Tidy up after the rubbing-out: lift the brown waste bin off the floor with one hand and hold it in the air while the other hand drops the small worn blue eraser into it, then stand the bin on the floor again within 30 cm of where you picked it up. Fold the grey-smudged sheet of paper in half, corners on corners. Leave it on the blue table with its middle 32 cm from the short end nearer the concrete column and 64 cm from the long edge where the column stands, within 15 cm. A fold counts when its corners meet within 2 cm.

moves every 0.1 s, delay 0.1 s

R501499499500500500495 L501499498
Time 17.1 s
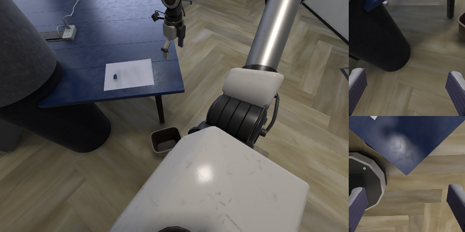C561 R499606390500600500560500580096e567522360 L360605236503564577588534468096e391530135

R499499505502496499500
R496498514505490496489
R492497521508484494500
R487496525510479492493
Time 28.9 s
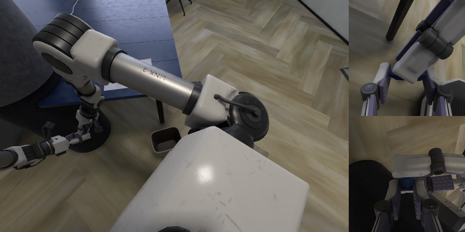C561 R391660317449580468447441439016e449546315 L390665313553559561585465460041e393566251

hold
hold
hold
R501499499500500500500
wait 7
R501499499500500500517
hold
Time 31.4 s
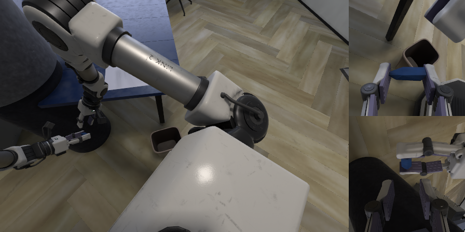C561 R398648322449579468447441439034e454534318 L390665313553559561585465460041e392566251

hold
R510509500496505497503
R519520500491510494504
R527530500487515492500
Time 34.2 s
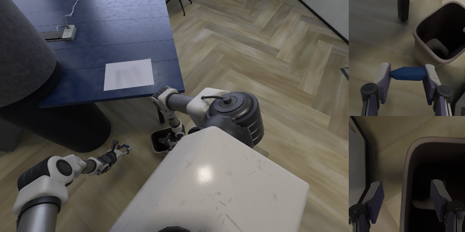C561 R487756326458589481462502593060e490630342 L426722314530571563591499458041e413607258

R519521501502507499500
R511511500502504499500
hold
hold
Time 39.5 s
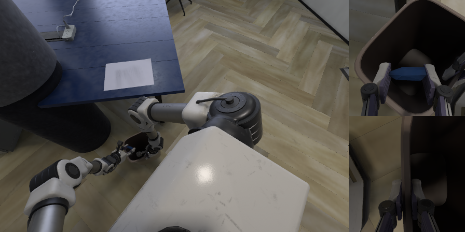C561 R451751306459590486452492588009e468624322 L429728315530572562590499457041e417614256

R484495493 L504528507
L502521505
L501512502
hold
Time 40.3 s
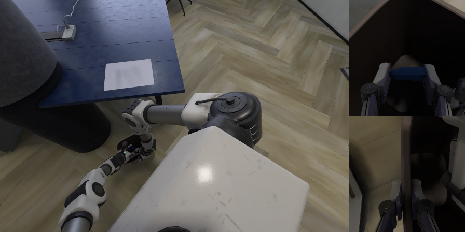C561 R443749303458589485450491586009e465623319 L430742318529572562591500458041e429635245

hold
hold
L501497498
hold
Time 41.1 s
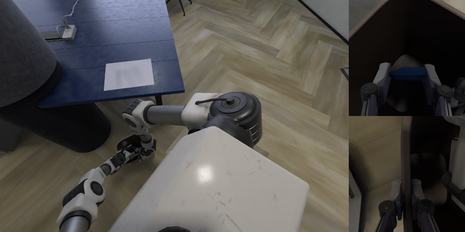C561 R443750303458589485450491586009e465623319 L430741318529572562591500458041e428634246

L501498499500500500522
hold
hold
hold
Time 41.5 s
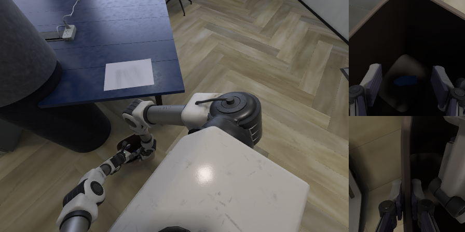C561 R443750303458589485450491586009e465623319 L430741318529573562591500458063e428634246

hold
hold
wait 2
L500494497
R502499501 L499488494
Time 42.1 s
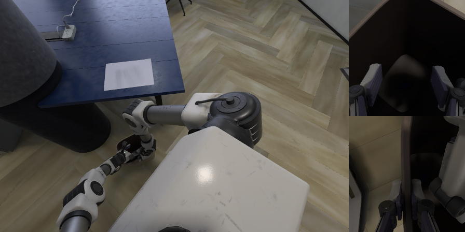C561 R443750303458589485450491586009e465623319 L430741318529573562591500458063e428634246

R513502505501501501500 L498482491
R526506509501503501500 L497477489
R538509513501504500500 L494469484
R544510516501505499500 L491462478500500500495
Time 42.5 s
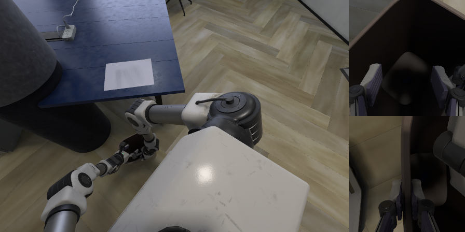C561 R449751305457589486451490587009e468625321 L429735315529572563591500458063e420622252

R548511517501505499500 L489459473
R549511519501505500500 L487458469500501499493
R551511519501505500500 L486459467
R551510519502506499500 L486460467500501499497
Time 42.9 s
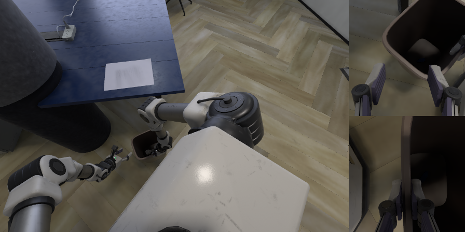C561 R468756313456589488457491590009e479631328 L424718304528573563591501459053e410601259

R550508519502506499500 L486463468
R551507519501505499500 L487466470
R552507520501505499500 L489470474
R549508519502505500500 L492477480
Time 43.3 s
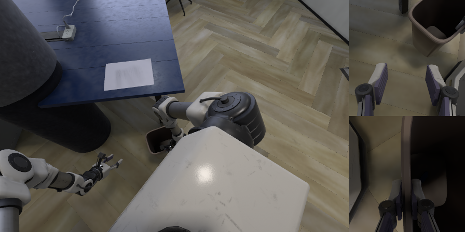C561 R490761321456589491464491593009e493637335 L418702290528573563591501459050e400584257

R541515516502504500500 L496487488
R531523512
R517527507502502499500
R505526502
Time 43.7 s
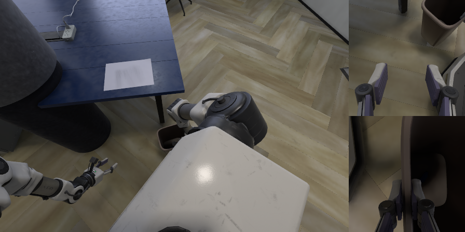C561 R508768328456589493469492595009e508645334 L415696285528573563591500458050e396578255

R500520499
R499514499
R499510499
R500507500
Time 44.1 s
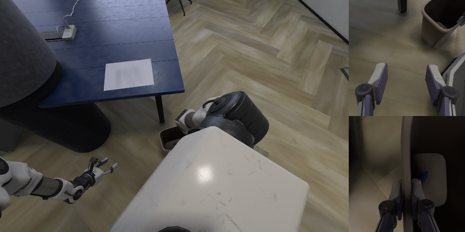C561 R509778329456590494470491595009e517653325 L415696285529573563591500458050e396578255

R500503500
hold
hold
hold
hold
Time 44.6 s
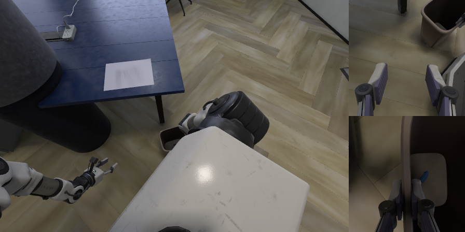C561 R509780329455589495470490595009e520655322 L415696285529572563591500458050e396578255

L500500499
hold
L499500500
hold
hold
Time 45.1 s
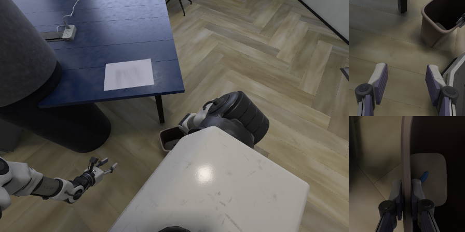C561 R509780329456589495470490595009e520655322 L415696285529572563591500458050e396579255

hold
R500498500501500500500
hold
R500498500
hold
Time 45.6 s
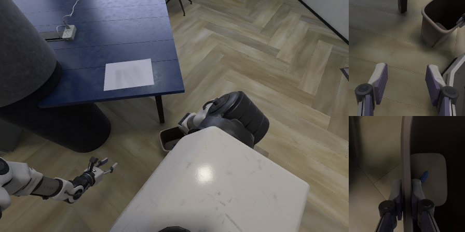C561 R509780329456590495470490595009e520654322 L415696285529573563591500458050e396579254

hold
R500500500500500500531
hold
hold
hold
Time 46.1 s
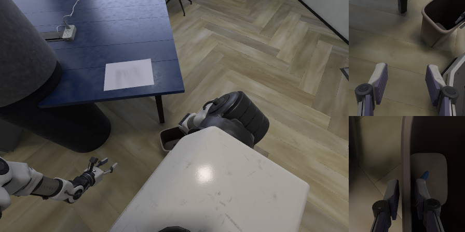C561 R509780329456590495470491595032e520655322 L415696285529572563591500458050e396579254

R500497499
R500490499
R500482500500499501500
R500474500
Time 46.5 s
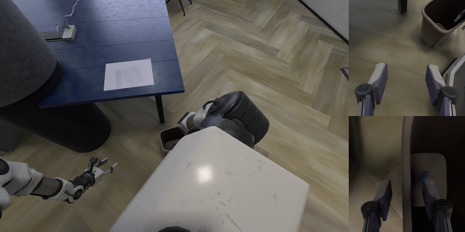C561 R509778329456590495470490595040e518653324 L415696285529572563591500458050e396579254

R499466500
R497460500
R495457501499501499500
R494459501498504497500
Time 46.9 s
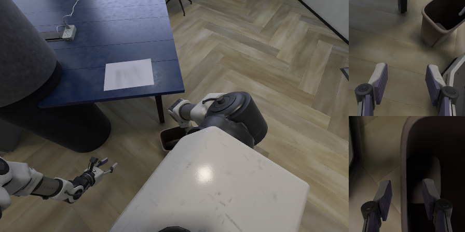C561 R509765329455589495470490595040e507642337 L415696285529572563591500458050e396579254

R493462501496508495500
R491462503494514491500
R488459504493519487500
R485455503492522486500
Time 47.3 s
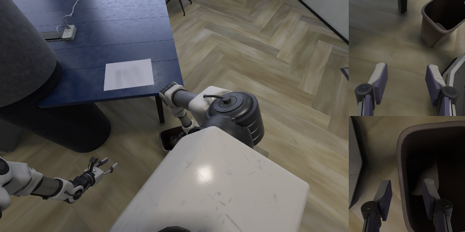C561 R506748330463593496482496598040e496627349 L415696285529572563591500458050e396579254

R483450503492522487500
R483447504493522489500
R483448504494521490500
R482447504495520490500
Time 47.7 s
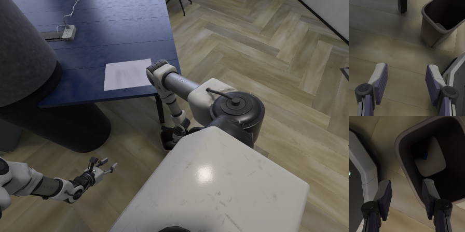C561 R499727332480598496515507599040e485603357 L415696285529572563591500458050e396579254

R482447504495520491503
R482447504496521492500
R482448505496520493500
R482447505497520494500
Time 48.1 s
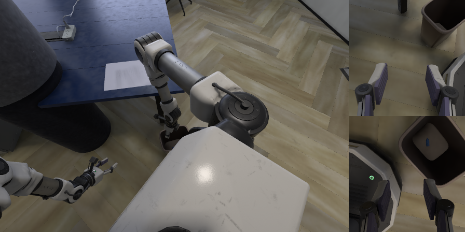C561 R492704334491599494545510589043e479578361 L415696285529572563591500458050e396578254

R482447504497521495500
R482447504497521497500
R482448506496523498500
R482452507495525499500
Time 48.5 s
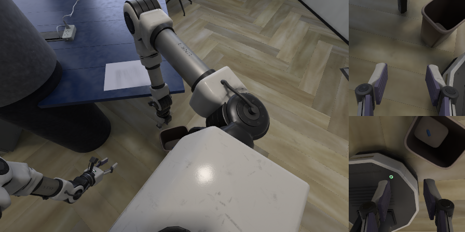C561 R484682336495600492570509571043e480552359 L415696285529572563591500458050e396578254

R483456509494527501500
R484462510493527502500
R485467510492527502500 L501499499
R486470511491527503500
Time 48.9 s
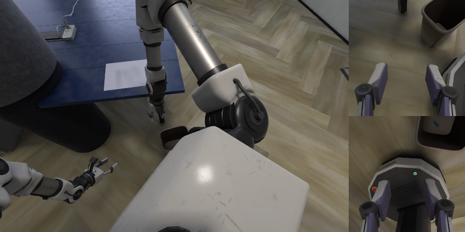C561 R477663340490599486591514539043e490532359 L415696285529572563591500458050e396578254

R486473512490527503500
R487475514490527502500
R487476516490526501500
R486476518489525502500
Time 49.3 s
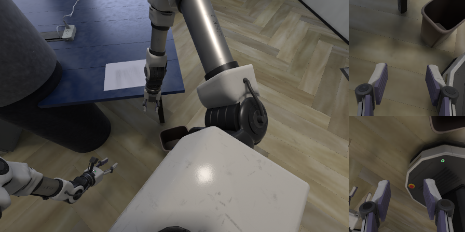C561 R470652345480596478598520497043e503524361 L415696285529572563591500458050e396578254

R483475522489526503500
R481476528489526504500
R479477534489525505500
R478481540489525505500
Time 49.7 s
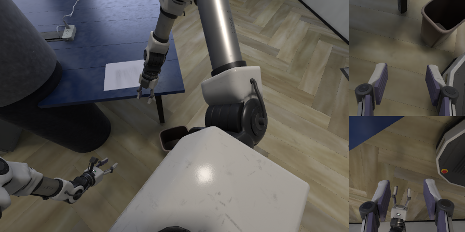C561 R463642355467590473588519457043e515522364 L415696285529572563591500458050e396578254

R478486544489525504500
R479492546489524504500
R478496549489524504500
R479501551490523503500
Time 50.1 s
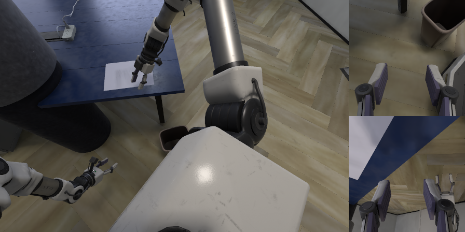C561 R453636374452583473565513425043e519525367 L415696285529572563591500458050e396578254

R481505550491521503500
R483508547493518503500
R485510544495516504500
R488509535496513504500
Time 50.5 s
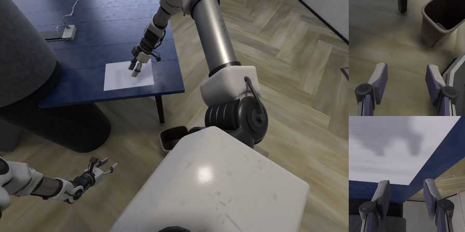C561 R444638396441578477539502408043e512536370 L415696285529573563591500458050e396578254

R491507526498509503500
R495504514500505501500
hold
hold
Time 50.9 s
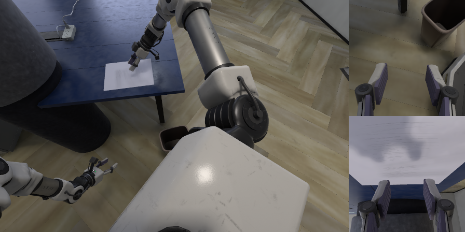C561 R440641408436574482526499403043e508544371 L415696285529573563591500458050e396578254

hold
hold
hold
R501499498
hold
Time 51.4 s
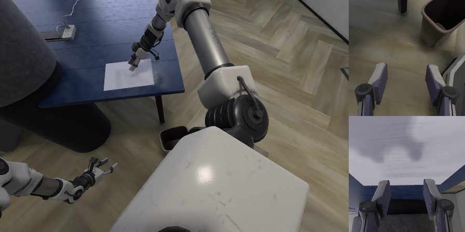C561 R440641408435574483525499403043e508544371 L415696285529572563591500458050e396578254

hold
R501500498
R500505499
R500510499
